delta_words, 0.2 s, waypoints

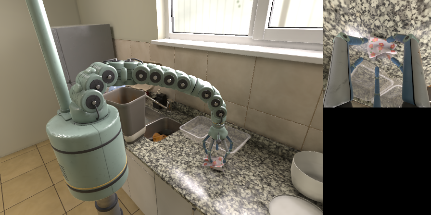R 273 713 808, 7 100 1, -39 2 92, 97, tips 0 -54 192, 53 -17 192, 32 44 192, -32 44 192, -52 -17 192. Camera 790, -2 45 89, 100 5 0

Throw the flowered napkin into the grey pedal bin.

R left 8 down 31 away 3 tipaway 0 close 12t500502500i498501500m499498500r501499500l502500500
